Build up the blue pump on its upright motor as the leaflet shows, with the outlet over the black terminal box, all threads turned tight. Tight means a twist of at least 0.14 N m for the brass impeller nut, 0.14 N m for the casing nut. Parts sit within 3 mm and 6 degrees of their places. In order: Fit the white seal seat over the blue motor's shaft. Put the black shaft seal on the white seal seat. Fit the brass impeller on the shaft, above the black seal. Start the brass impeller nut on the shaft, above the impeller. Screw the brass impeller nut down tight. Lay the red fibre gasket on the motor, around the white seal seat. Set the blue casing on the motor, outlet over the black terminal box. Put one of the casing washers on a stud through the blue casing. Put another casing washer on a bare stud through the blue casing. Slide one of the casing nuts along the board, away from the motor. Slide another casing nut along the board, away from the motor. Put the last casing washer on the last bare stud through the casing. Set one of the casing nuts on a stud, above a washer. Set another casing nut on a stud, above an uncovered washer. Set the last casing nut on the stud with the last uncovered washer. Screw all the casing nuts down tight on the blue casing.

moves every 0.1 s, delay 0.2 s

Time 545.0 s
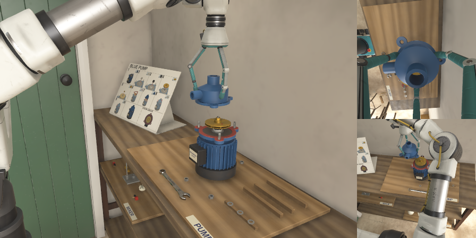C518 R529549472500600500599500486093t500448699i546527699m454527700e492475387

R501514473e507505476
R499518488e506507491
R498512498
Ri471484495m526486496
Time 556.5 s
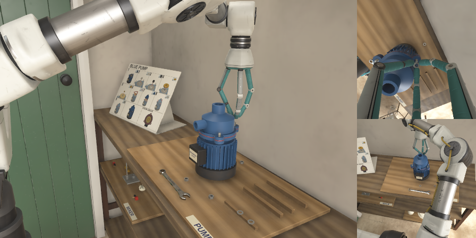C518 R545565461500600500584500445013t500488700i511507700m490506700e497482382

R498507501
R499511501
R499512500i497497499m503497499
R499511500
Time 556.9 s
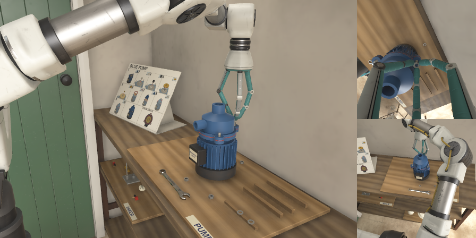C518 R545567461500600500584500445013t500488700i511507700m490506700e498483382

R498509500t500502499i498498499m502498499
R498505501t500501500i499500500m501500500
Rt500499500i500501500m500501500
Rt500499500i501501500m499501500
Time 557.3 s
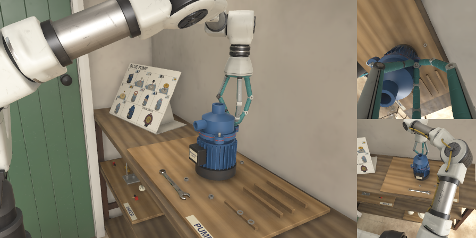C518 R545571461500600500584500445013t500487699i511506700m489506700e499485382

Rt500498500i502501500m498501500
Rt500497500i502502500m498501500
Rt500496500i504502500m496502500
Rt500497500
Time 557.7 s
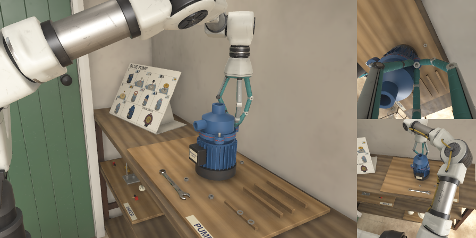C518 R545571461500600500584500445017t500485700i513508700m488508700e499485382

hold
R499499500
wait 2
R498487500
R498474500t500498500i501501500m498501500
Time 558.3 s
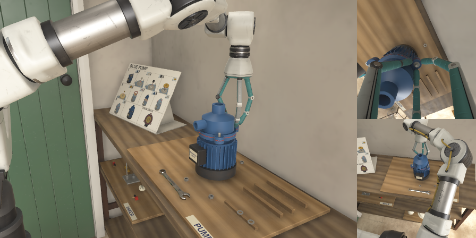C518 R546571461500600500584500445024t500482700i516510700m484509700e499485382

R498457498500497500500e493485502
R497450491499492500500e492482497
R496454473500486500500e496480475
R494469453500481500500
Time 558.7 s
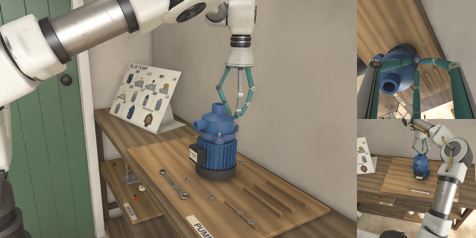C518 R546561460500600500585500447028t500480700i517510700m483510700e498483382

R493495437500476501500
R492519432500473501500
R492537433499470501500e507516432
R492545437499469500500e505521437
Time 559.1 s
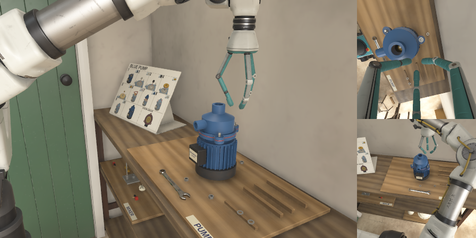C518 R544553443500600500595500470028t500480700i517510700m482510700e497476366

R491548440499469500500e502525439
R491550442500470500500e501529444
R492552445500473501500e498530448
R492553449500475501500
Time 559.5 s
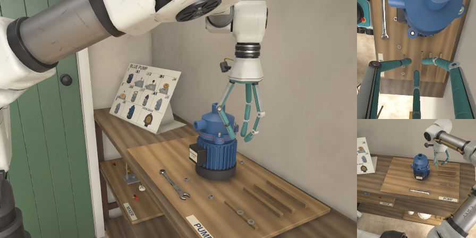C518 R541570420500600500600500509028t500480700i517510700m482510700e499483341

R493550458500480500500
R495546468499484500500
R496538481499490500500
R497531490499494500500e501513494
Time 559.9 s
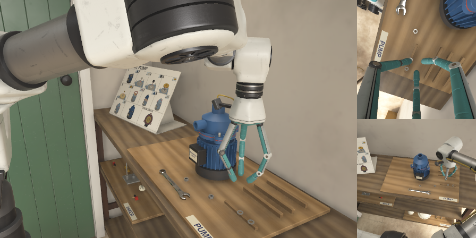C518 R539589402500600501593500537028t500480700i517510700m482510700e498493324

R498518497
hold
hold
hold
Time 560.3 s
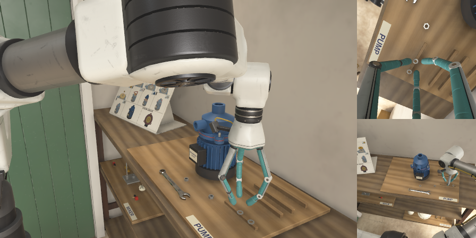C518 R538600398500600500590501544028t500480700i517510700m482510700e498499320

R500504500
R501509499501500499500
R501514499
R501516499
R500515500
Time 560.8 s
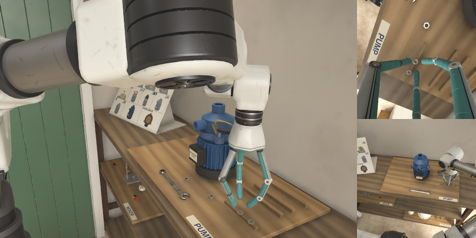C518 R539601398500600500590500544028t500480700i517510700m482510700e498500320

R499512500
R499506501
hold
hold
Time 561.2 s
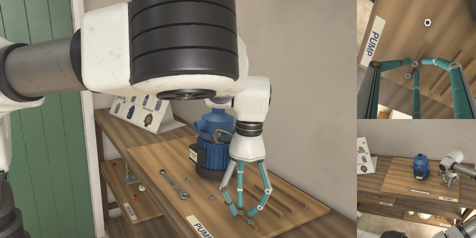C518 R540607397500600500590500544028t500480700i517510700m482510700e499503320

hold
R498499500t500506500i495496500m505497500
hold
Rt500506500i494497500m505497500
Rt500506500i494497500m505497500
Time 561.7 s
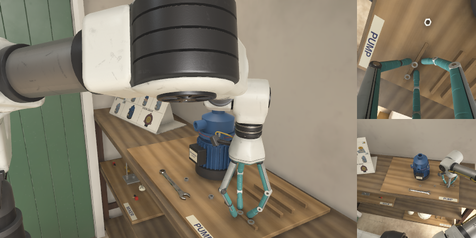C518 R539608398500600500590499544025t500482700i516509700m484510700e499503321

Rt500506500i494497500m505497500
Rt500502499i497498499m503498499
Rt500503498i495497497m505497497
hold
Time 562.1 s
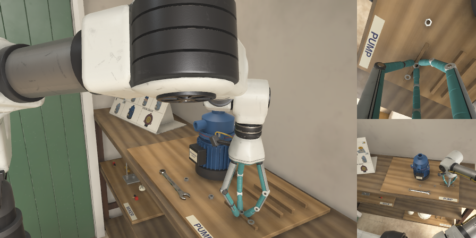C518 R539608397500600500590499544013t500488701i510506701m488507701e499503320

Ri496498498m504498498
Ri498498499
hold
hold
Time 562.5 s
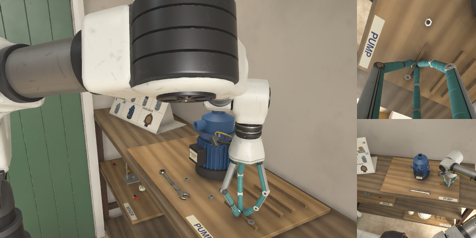C518 R539608397500600500590499544008t500488700i507505699m492505698e499503320

R499491501
R499483501500499500500
R498472506500495500500e498488502
R496464512499491500500t500501500
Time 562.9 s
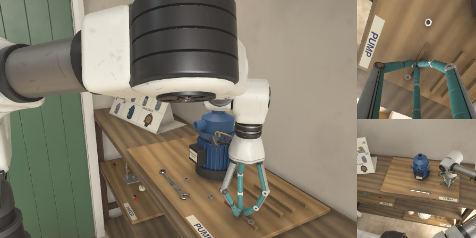C518 R539607397500600500590500544007t500488699i507505698m492505698e499503320

R493455524500481500500
R490450535500472500500t500503501i498499501m501499501
R488447545500463500500e505478531
R486445551499457500500t500499500i498498501m502498501e505477536
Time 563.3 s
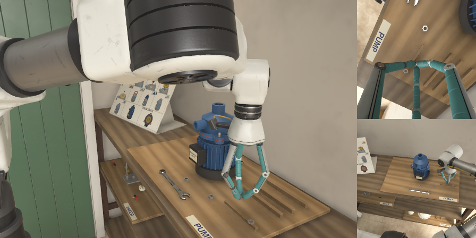C518 R539596401500600500584500554004t500491699i506504698m492505698e498498322

R486445554499454500500i502500500m504498500e504477540
R485448553500456500500m504497500
R487455549500463500500t500502500i497499499m502499499
R488465543500472500500t500503499i494497498m502499498
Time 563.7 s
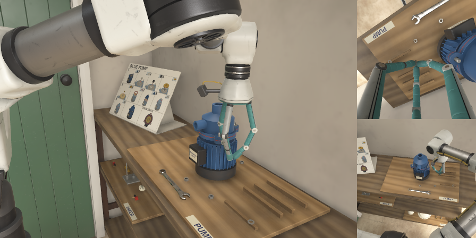C518 R534576419500600500547500588003t500490699i506503700m494504700e500489335

R491483531500482500500t500503499
R493498521500490500500i496498499
R496505510
hold
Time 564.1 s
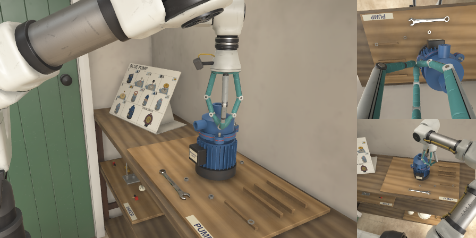C518 R530563435500600500510500600001t500492699i505503699m495503699e501485348

hold
hold
R497503492501500500500
R496507483502500501500e499504479
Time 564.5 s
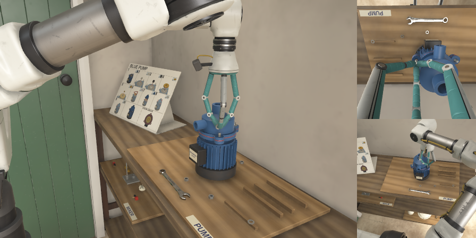C518 R530565437500600500506500600001t500492699i505503699m494503699e501486350

R494513470504500502500e497508463
R493516461505500503500
R491522453507500504500
R491526450508500504500
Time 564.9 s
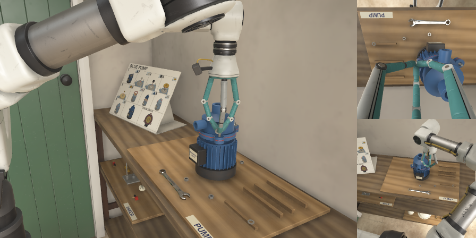C518 R529567432499600502506498600001t500492699i505503699m494503699e501486343

R490531449509500505500
R490535451509500505500e481533439
R491541457509500505500e480532447
R492545463508500504500e480531455
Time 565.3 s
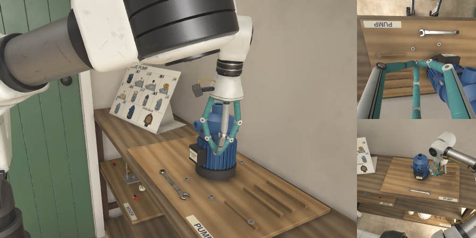C518 R526577415494599512506488599001t500492699i505503699m494503699e497496321

R494546474506500503500e486529469
R496545483504500502500e492523482
R498537493
R498529498501500500500
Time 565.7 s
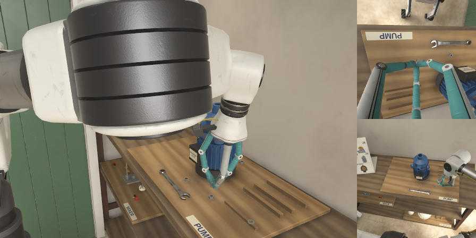C518 R523593401489597523507478597001t500492699i505503699m494503699e490507304

R499518500
R499512500
R499507501500500500500
R498506501
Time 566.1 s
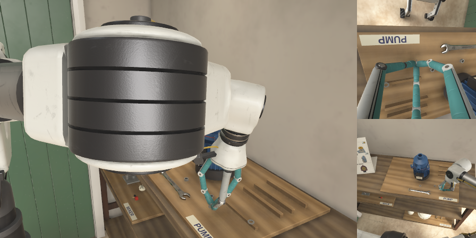C518 R522605399488596525507476597001t500492699i505503699m494503699e490512302

R498505501
R499503500
hold
Ri497498499
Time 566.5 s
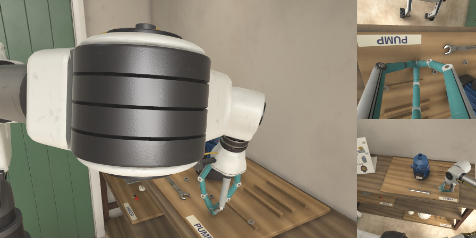C518 R522608399487596525507476597001t500492699i505503699m494503699e490513303

Rt500501500i499499500m501500500
Rt500499500i501500500m499500500
Rt500498500i501500500m498501500
Rt500497500i502501500m498501500
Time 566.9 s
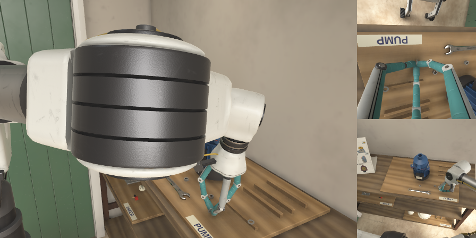C518 R522608399488596525507476597000t500492699i504503700m495503699e490513303

Rt500496500i502501499m497501500
Rt500492501i506503500m495503500
Rt500487501i510505500m492505500
Rt500486502m493504501
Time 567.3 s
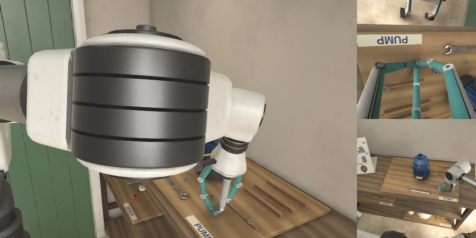C518 R523608399488596525507476597005t500490698i506504699m492504699e490513303

Rt500487502
Rt500489502i502501500m498501501
R498500499t500489502m499501500
hold
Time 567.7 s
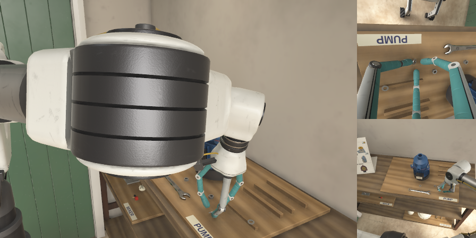C518 R523608399488596525507476597024t500482698i516509700m484509699e490513303

R498500499t500491502
R498499500t500496502i501501500m499501500
R498496500t500500501i497498499m503498499
R498491500t500501500i497498499m503498499
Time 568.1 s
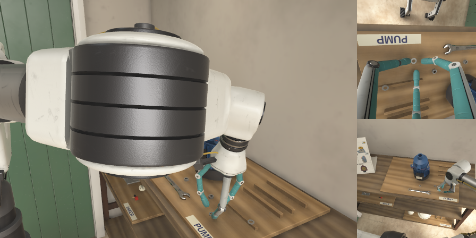C518 R523607399488596525507476597028t500477699i517510700m483510699e490513303

R498487500t500503500i501501500m499501500
R498485500
R498485500t500501500
R499486501
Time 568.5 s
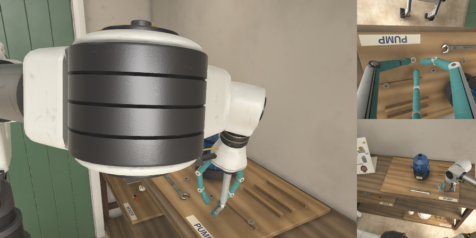C518 R523604399488596525508476597026t500479699i516509699m484509699e490512302

R499490501
hold
hold
hold
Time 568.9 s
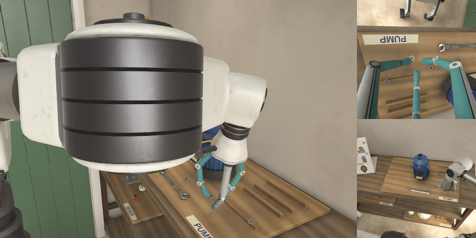C518 R523600399488596525508476597028t500479699i517510699m483510699e489511302

R507495497497509501500e502495503
R516492492493519502500e504491507
R523490490489530503500e505489510
R524491489487536502500e507489513
R524492490487540501500
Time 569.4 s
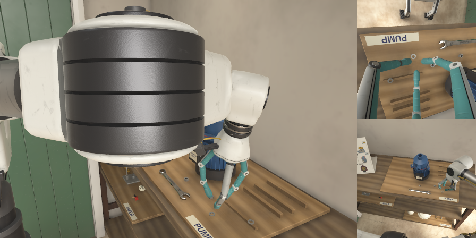C518 R525599398489597523517480596028t500479699i517510699m483510699e490509303

R524492490488541500500
R524494489488541499500
R524497488489539498500e507491515
R520504491491531497500
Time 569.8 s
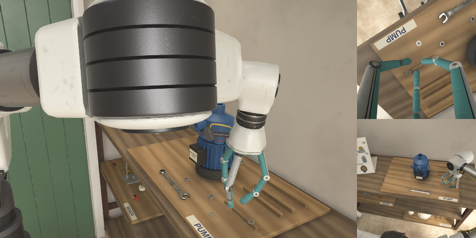C518 R535597393494599511561494579028t500479699i517510699m483510699e492505308

R514509494494521497500
R506509497497511498500
R502505498499505499500
hold
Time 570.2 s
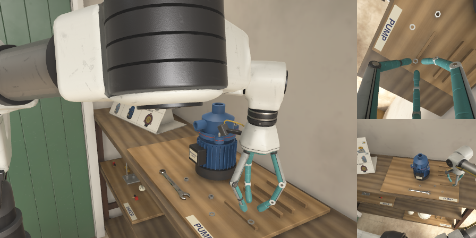C518 R543598389499600501587500549028t500479699i517510699m483510699e495503313

hold
hold
R498504502
R498509502
